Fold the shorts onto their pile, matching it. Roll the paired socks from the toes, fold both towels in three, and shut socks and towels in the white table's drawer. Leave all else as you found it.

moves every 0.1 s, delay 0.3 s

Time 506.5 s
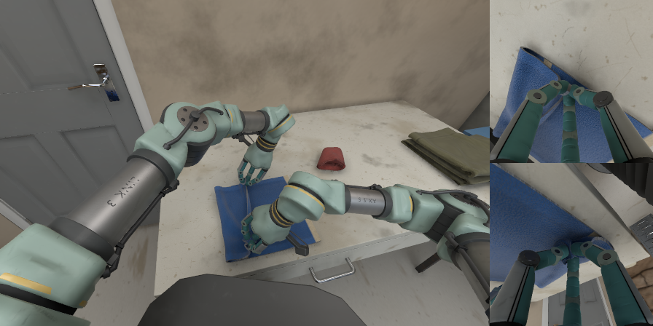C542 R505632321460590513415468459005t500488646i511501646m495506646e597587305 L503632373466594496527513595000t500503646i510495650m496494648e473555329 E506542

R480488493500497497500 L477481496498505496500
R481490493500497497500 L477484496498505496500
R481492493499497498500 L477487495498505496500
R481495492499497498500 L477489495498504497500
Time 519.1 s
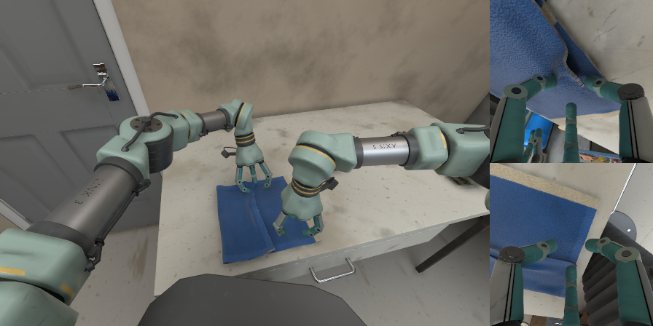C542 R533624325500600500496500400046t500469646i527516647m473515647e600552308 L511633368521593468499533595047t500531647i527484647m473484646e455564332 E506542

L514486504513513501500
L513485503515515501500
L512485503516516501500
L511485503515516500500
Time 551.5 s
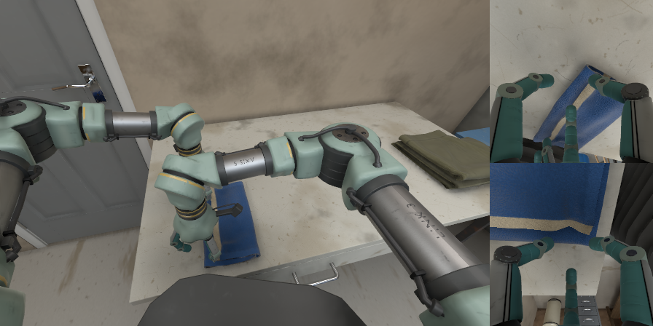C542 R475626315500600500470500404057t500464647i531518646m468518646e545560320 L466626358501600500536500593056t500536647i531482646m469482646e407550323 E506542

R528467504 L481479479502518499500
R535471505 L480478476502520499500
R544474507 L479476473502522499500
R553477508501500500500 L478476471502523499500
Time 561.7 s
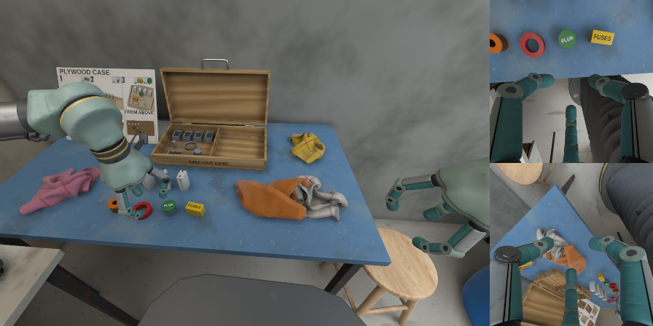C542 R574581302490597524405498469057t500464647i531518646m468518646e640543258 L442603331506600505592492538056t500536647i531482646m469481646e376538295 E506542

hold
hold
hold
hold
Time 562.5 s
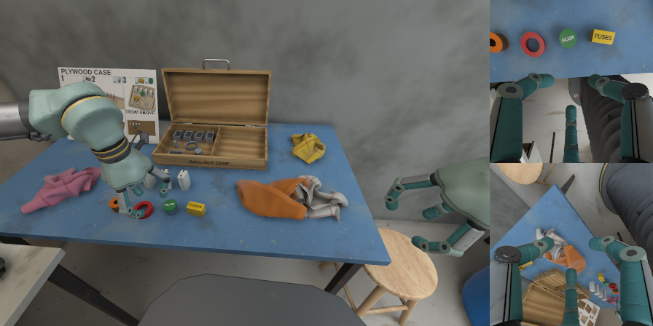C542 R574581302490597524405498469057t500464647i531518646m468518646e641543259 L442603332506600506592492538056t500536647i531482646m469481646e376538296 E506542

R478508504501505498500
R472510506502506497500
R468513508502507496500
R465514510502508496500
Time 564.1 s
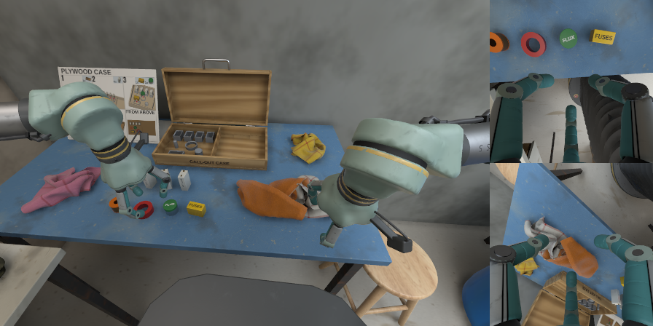C542 R545598316511595530401512497071t500456647i538522646m463522646e608543302 L443603332506600506592492538056t500536647i531482646m469481646e377538296 E506542

R490523528501506497500
R491523529501506497500
R492522529501505497500
R493521528501505497500
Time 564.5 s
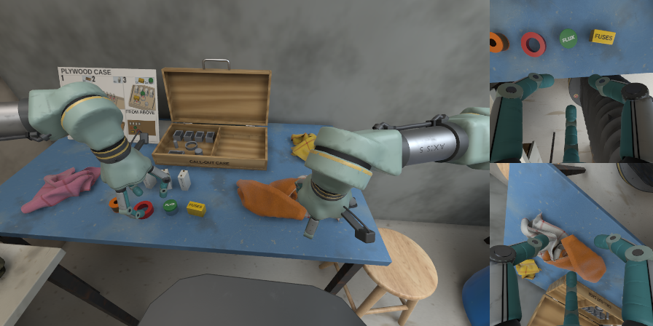C542 R542606324517594529401517504071t500456647i538522646m463522646e601546308 L443603331506600506592492538056t500536647i531482646m469481646e377538296 E506542

R494519525501504497500
R495516523501504498500
R497513518501503498500
R498510514501503499500
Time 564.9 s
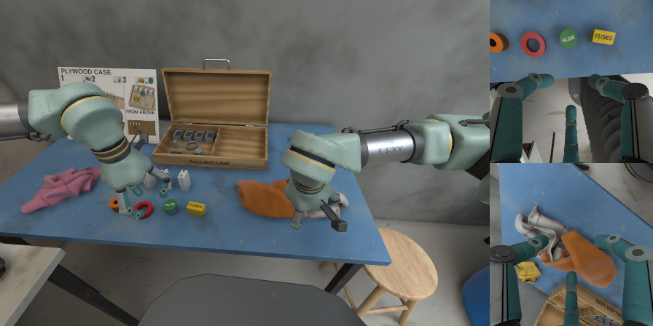C542 R539613333522593528402520510071t500456647i538522646m463522646e596550311 L443603331506600506592492538056t500536647i531482646m469481646e377538296 E506542

R499506509
hold
hold
hold
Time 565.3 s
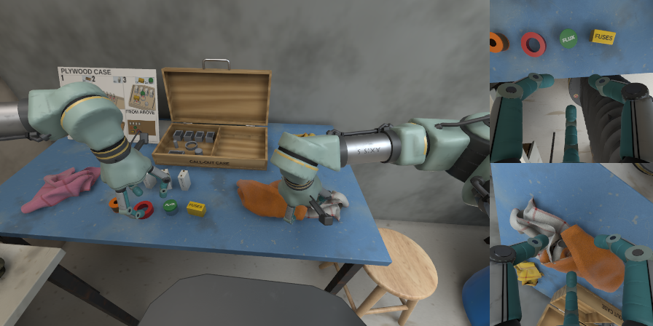C542 R538617338525593528403522513071t500456647i538522646m463522646e593552313 L443603331506600506592492538056t500536647i531482646m469481646e377538296 E506542

R501499499
hold
hold
hold
hold
R502499499
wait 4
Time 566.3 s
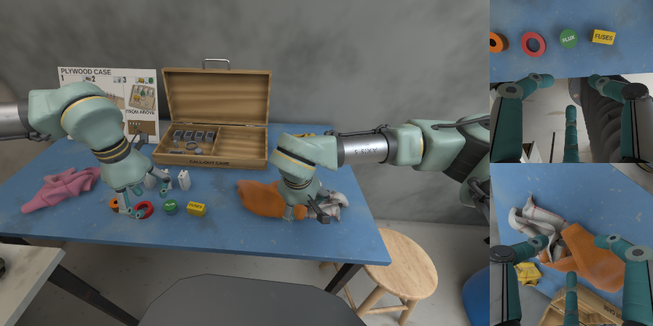C542 R538617339525593528403522513071t500456647i538522646m463522646e593552313 L443603331506600506592492538056t500536647i531482646m469481646e377538296 E506542

R502502499
R503506500
R505512501
R507516503
R508519503
R508521504e505514498
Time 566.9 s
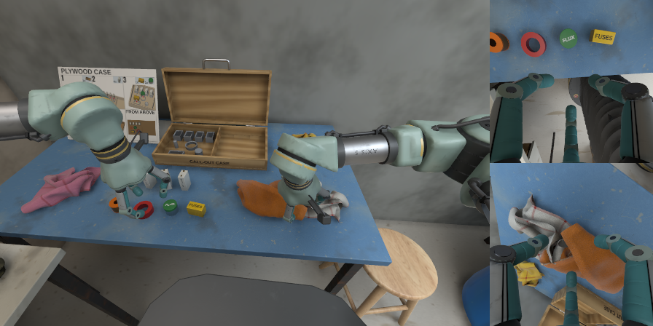C542 R539618339524593528403522513071t500456647i538522646m463522646e593554312 L443603331506600506592492538056t500536647i531482646m469481646e377538296 E506542

R508523504e504515498
R508523504e504513498
R508522504e503514498
R508520503e503513498
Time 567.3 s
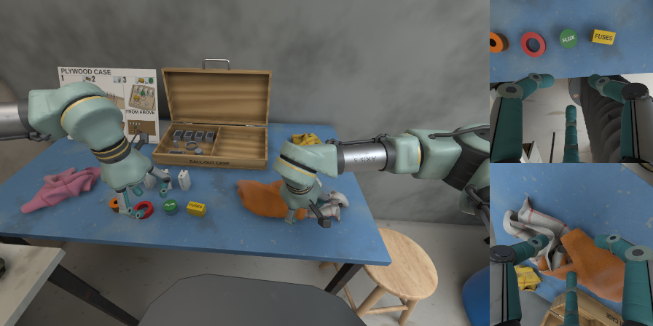C542 R541624340525593528403522513071t500456647i538522646m463522646e595558312 L443603331506600506592492538056t500536647i531482646m469481646e377538296 E506542

R507516503e503512498
R506512502e503510498
Re503508498
R502503499
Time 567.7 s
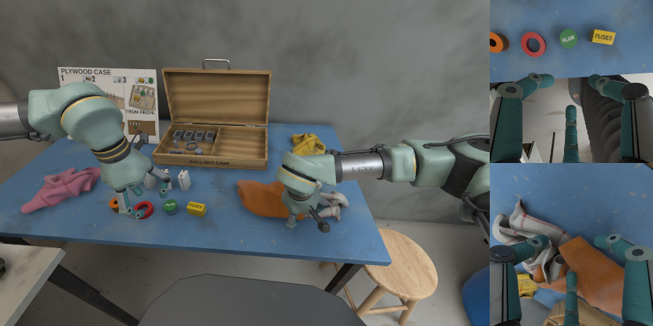C542 R543631342525593528403522513071t500456647i538522646m463522646e596562311 L443603331506600506592492538056t500536647i531482646m469481646e377538296 E506542

Ri501500501
hold
hold
hold
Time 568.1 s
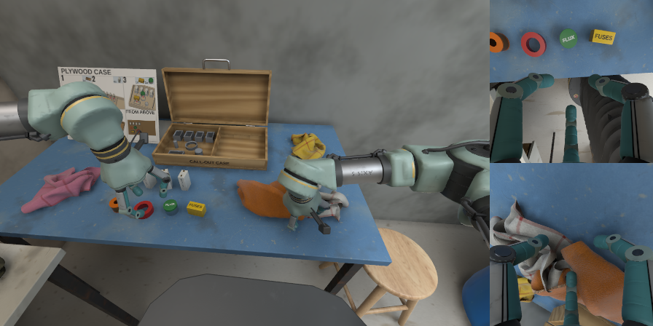C542 R544634343524593528403521513071t500456647i537522646m463522646e597564311 L443604332506600506592492538056t500536647i531482646m469481646e377538296 E506542

Rt500505500i497497501m504497500
R502502500
Rt500505500i496497501
Rt500505500i496498501m504498501
Rt500505499i496498500m504498500
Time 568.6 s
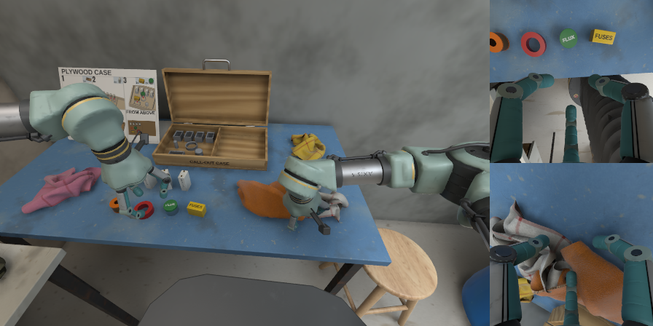C542 R544634342524593528403521513064t500459647i534520646m465520646e597564311 L443604332506600506592492538056t500536647i531482646m469481646e377538296 E506542

Rt500506500i496498500m504498500
Rt500505500i496498500m505497500
Rt500504500i496498500
Rt500505500i496498500m504498500
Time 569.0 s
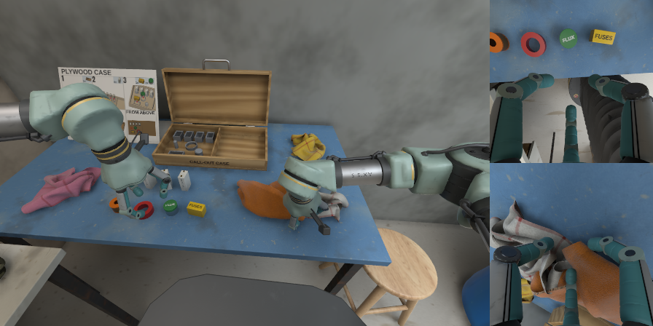C542 R544635343524593528403521513055t500465646i530517646m468518647e597564311 L443604331506600506592492538056t500536647i531482646m469481646e377538296 E506542

Rt500505500i496498500m505497500
Rt500505500i496498500m505497500
Rt500505500i496498500m505497500
Rt500505500i496497500m505497500
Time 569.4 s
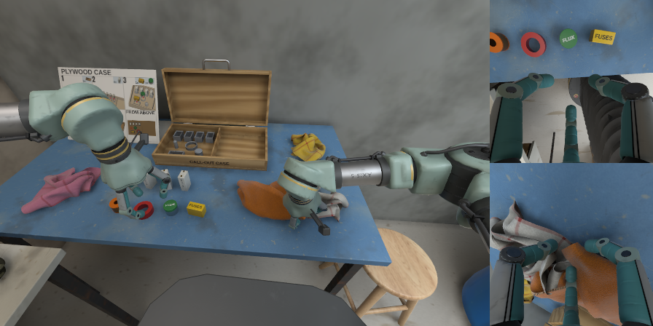C542 R544635343525593528403522513042t500472647i525515646m473515647e597564311 L443604331506600506592492538056t500536647i531482646m469481646e377538296 E506542

Rt500505500i496497500m505497500
Rt500505500i496497500m505497500
Rt500505500i496498500m505497500
Rt500505500i496498500m505497500
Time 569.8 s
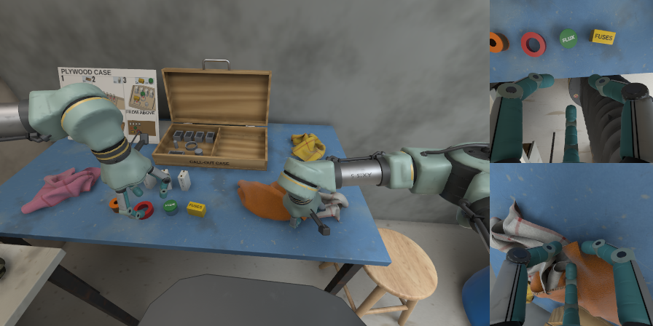C542 R544635343525593528403522513030t500478647i520512646m479512647e597564311 L443604331506600506592492538056t500536647i531482646m469481646e377538296 E506542

Rt500505500i496498500m505497500
Rt500505500i496498500m505497499
Rt500505500i496497500m506497499
Rt500505500i496497500m505497500
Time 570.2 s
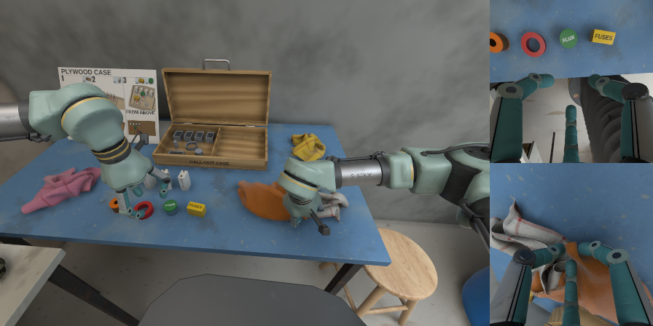C542 R544635343525593528403522513018t500484647i516509647m484509647e597564311 L443604331506600506592492538056t500536647i531482646m469481646e377538296 E506542

Rt500505500i495497500m505498500
Rt500505500i494497500m505497500
Rt500506499i494497499m506497499
Rt500507499i496498498m507496498
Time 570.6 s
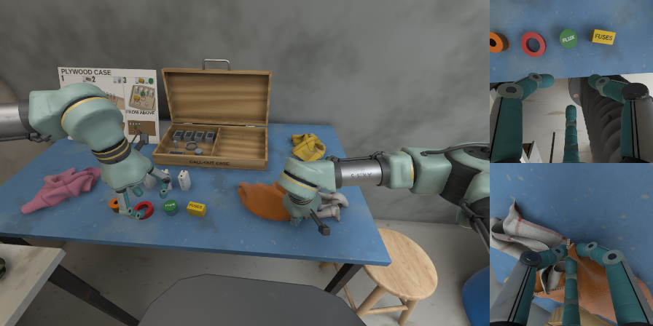C542 R544635343525593528403522513010t500489647i513507648m489506648e597564311 L443604331506600506592492538056t500536647i531482646m469481646e377538296 E506542

Rt500503499m508496498
Rt500509496i488493494m512494494
Rt500519488i474485483m523487483
Rt500528481i464479471m533481470
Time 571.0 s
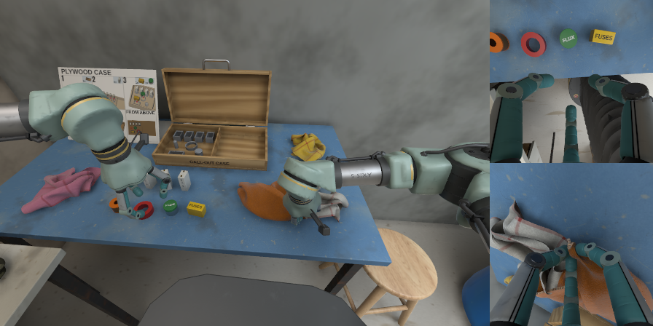C542 R544635343525593528403522513007t500491648i513508649m491505649e597564311 L443604331506600506592492538056t500536647i531482646m469481646e377538296 E506542

Rt500528479i463478468m535480467
Rt500527481m534482469
Ri465478469m532486471
R500500499
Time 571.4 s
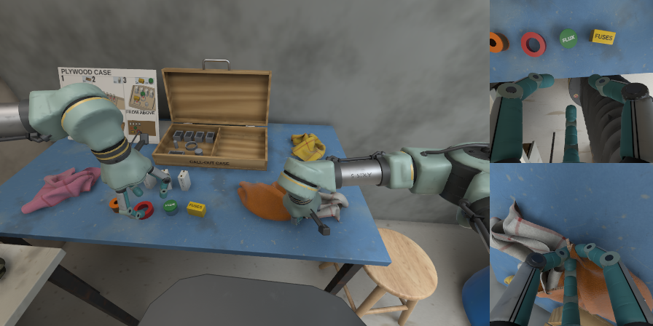C542 R544635343525593528403522513000t500495646i510508647m494500646e597564311 L443604331506600506592492538056t500536647i531482646m469481646e377538296 E506542

hold
Ri465478470m533485471
R501500499
R501500499
hold
R501500499
R501500499
hold
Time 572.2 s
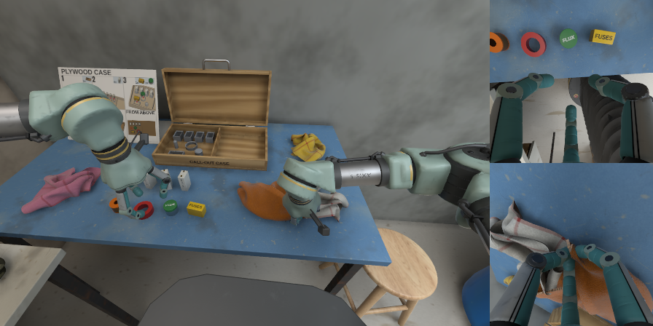C542 R544635343524593528403522513001t500494646i510508647m493500646e597564311 L443604331506600506592492538056t500536647i531482646m469481646e377538296 E506542

R501500499
R501500499
R501501499
hold
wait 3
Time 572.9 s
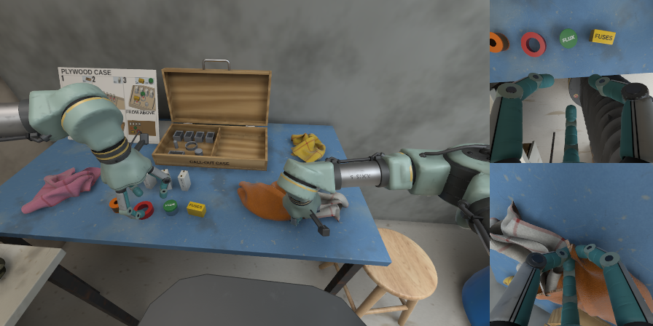C542 R544636343524593528403522513001t500494646i510508647m493500646e597565311 L443604331506600506592492538056t500536647i531482646m469481646e377538296 E506542

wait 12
R499496498
R497492497
R494486495501499500500
R493482494501498500500
R491479493
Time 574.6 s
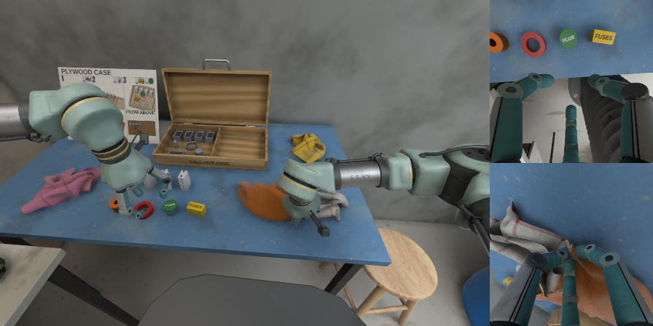C542 R544636342524593528403522513001t500494646i510508647m493500646e597565311 L443604331506600506592492538056t500536647i531482646m469481646e377538296 E506542

R490476493501497500500
R489474493501497500500
R489472493501496500500
R488472494501496500500
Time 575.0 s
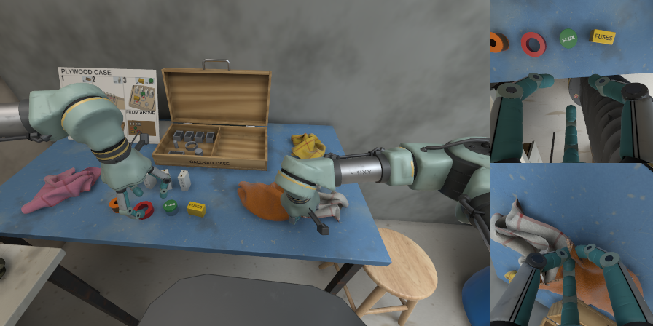C542 R541630341524592530403521511001t500494646i510508647m493500646e595561312 L443604331506600506592492538056t500536647i531482646m469481646e377538296 E506542

R488472495501496500500
R488472496502496501500
R487472497503495501500
R486471497504494502500
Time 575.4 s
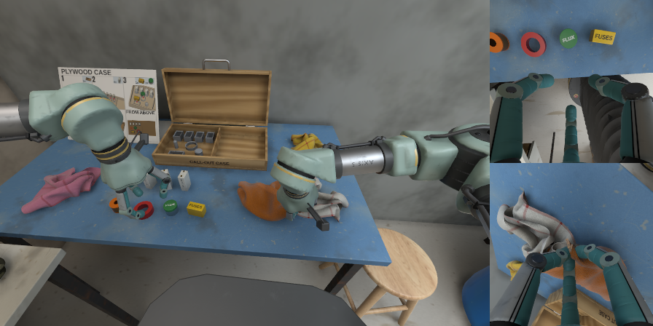C542 R537621339523592532403521507001t500494646i510508647m493500646e593555313 L443604331506600506592492538056t500536647i531482646m469481646e377538296 E506542

R485471498505492502500
R484470498506491502500
R484470498506489502500
R484469498507489502500
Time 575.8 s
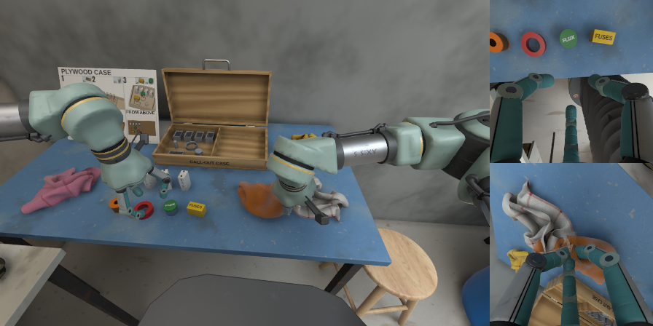C542 R533613339519591536402520502001t500494646i510508647m493500646e591550313 L443604331506600506592492538056t500536647i531482646m469481646e377538296 E506542

R484468498507488503500
R485468499508488503500
R487468499508487503500
R489469499507487503500
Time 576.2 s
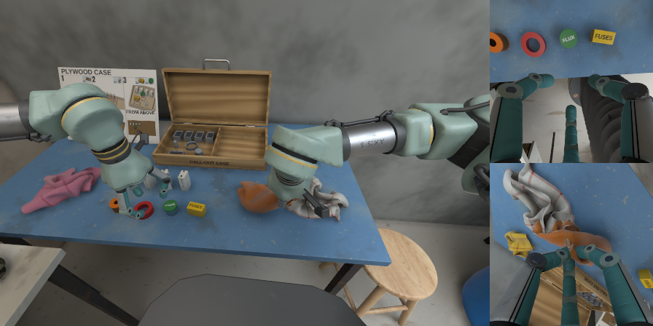C542 R527604339513589544402518492001t500494646i509508647m493500646e590544313 L443604331506600506592492538056t500536647i531482646m469481646e377538296 E506542

R492469498507488502500
R494469499507488502500
R496468499508488502500
R497467500508488503500
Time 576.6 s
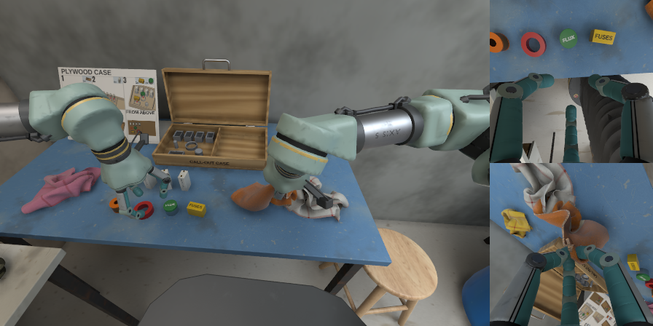C542 R523594339504585552403516480001t500494646i509509647m492500646e591539312 L443604331506600506592492538056t500536647i531482646m469481646e377538296 E506542

R499466501508488503500e517488488
R499465502508487503500e519489487
R499465502508487503500
R499465503508486503500
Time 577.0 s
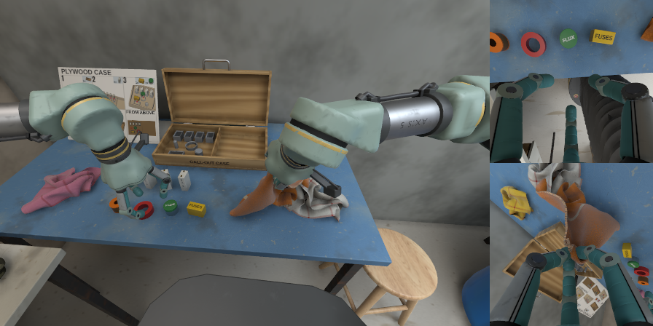C542 R521584340494581559406516469001t500494646i509509647m492500646e595535309 L443604331506600506592492538056t500536647i531482646m469481646e377538296 E506542

R500466503509487503500
R500467503508487502500
R501469503508488502500
R500472503507489502500
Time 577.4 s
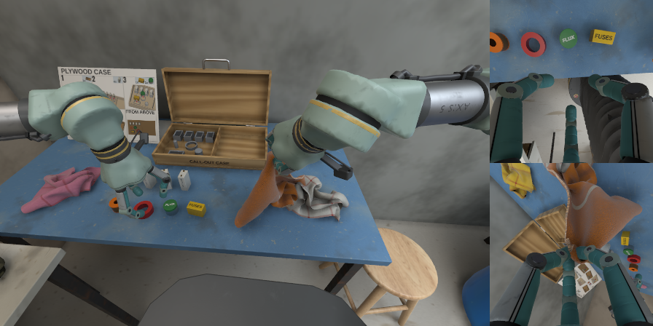C542 R521575341485576563410516459001t500494646i508509647m492500646e599532306 L443603331506600506592492538056t500536647i531482646m469481646e377538296 E506542

R501475503506490502500
R501480502505492502500
R501484502504494502500
hold
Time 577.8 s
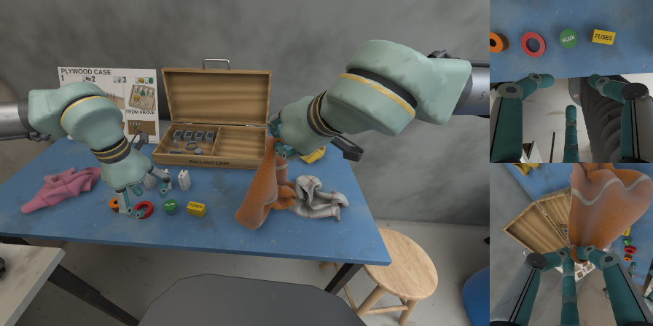C542 R520565342474570567416519448001t500494646i508509647m492499646e605531302 L443603331506600506592492538056t500536647i531482646m469481646e377538296 E506542

hold
R501497499
hold
hold
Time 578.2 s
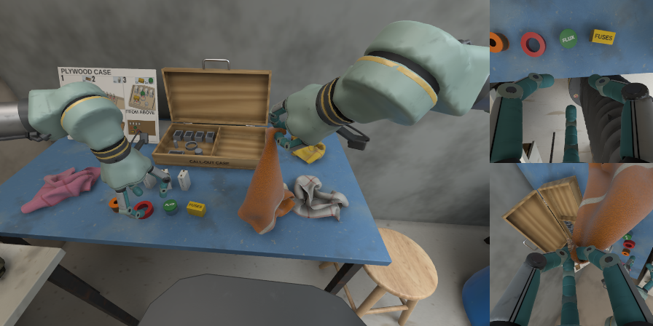C542 R520561343469567568419519445001t500494646i508509647m492499646e607532300 L442603331506600506592492538056t500536647i531482646m469481646e376538296 E506542

hold
hold
hold
hold
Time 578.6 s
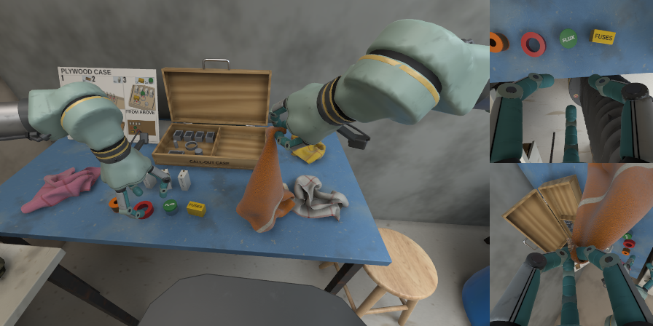C542 R520561343469567568419519445001t500494646i508509647m492499646e607532300 L443603331506600506592492538056t500536647i531482646m469481646e377538296 E506542

hold
hold
hold
hold
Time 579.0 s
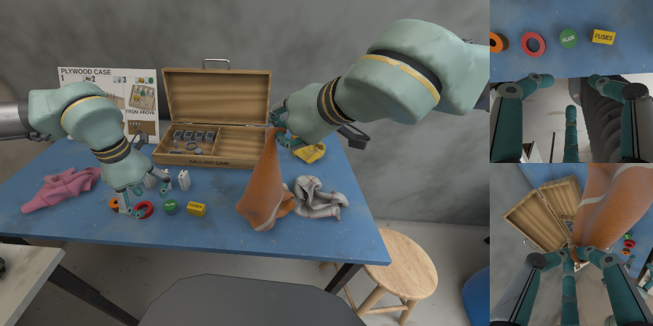C542 R520561343469567568419519445001t500494646i508509647m492499646e607532300 L443603331506600506592492538056t500536647i531482646m469481646e377538296 E506542

hold
hold
hold
hold
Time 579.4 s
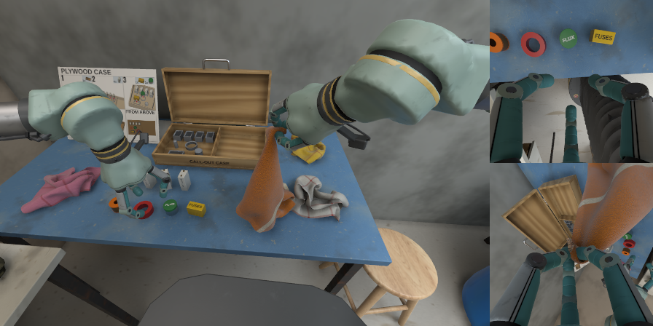C542 R520561343469567568419519445001t500494646i508509647m492499646e607532300 L443603331506600506592492538056t500536647i531482646m469481646e377538296 E506542

R500497499 L501497499
R500492499e500493500 L501492499e501494502
R500485499e500485500 L501485499e501486502
R501476498e500477500 L501477499e501478502
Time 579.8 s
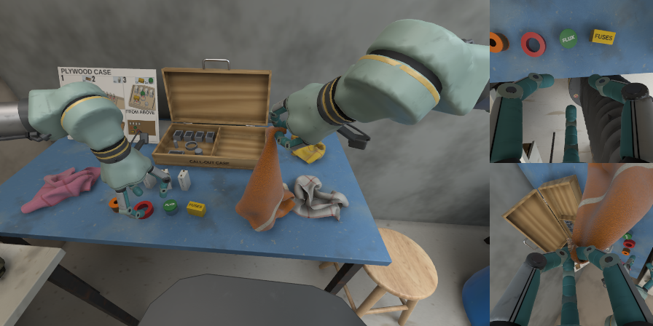C542 R520561343469567568419519445001t500494646i508509647m492499646e607532300 L443603331506600506592492538056t500536647i531482646m469481646e377538296 E506542

R501470498e500472500 L500470498e501472501
R501463498e500469499 L500463498e501468501
R501464499e500469500 L500464499e501468501
R501464499e500470500 L501464499e502468501
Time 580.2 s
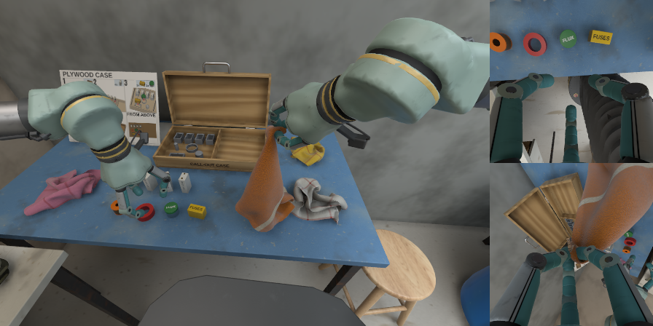C542 R520561343469567568419519445001t500494646i508509647m492499646e607531300 L443603331506600506592492538056t500536647i531482646m469481646e377538296 E506542

R501469499e500472501 L501469499e502470502
R501468499e500471501 L501468499e502470502
R501469498e500471501 L501468499e501469502
R501467498e500470501 L501467499e501468502
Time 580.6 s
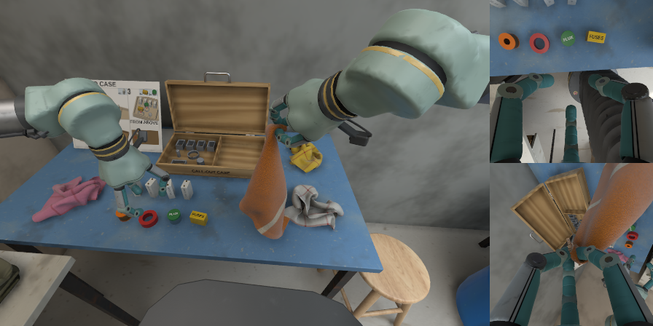C542 R520559343469567568419519445001t500494646i508509647m492499646e607532300 L442602331506600506592492538056t500536647i531482646m469481646e376539296 E506542

R501467498e500470501 L501467499e501468502
R501466498e500469500 L501466499e501467502
R501468499e500470501 L501467499e501468502
R501468499e500470501 L501467499e501468502
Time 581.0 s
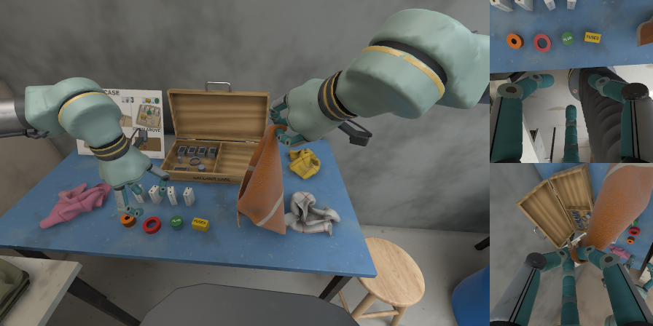C542 R520559343469567568419519445001t500494646i508509647m492499646e607532300 L443602331506600506592492538056t500536647i531482646m469481646e377539296 E506542

R501470499e500471501 L501469498e501469502
R501474499e500474502 L501474498e501472503
R501481498 L501482498e500480502
hold
